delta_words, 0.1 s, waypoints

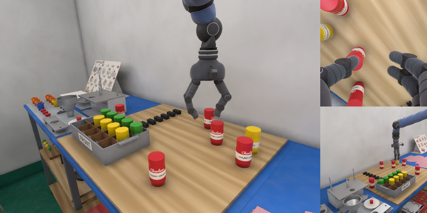R 146 237 628, -1 100 0, -100 -1 4, 54, tips 0 -39 177, 15 37 178, -15 38 178. Base. Camera 388, -2 32 95, 100 5 0

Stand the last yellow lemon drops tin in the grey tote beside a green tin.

R right 51 down 4 near 15 tipright 1 close 1t500500500i500500500m500500500 B500500500
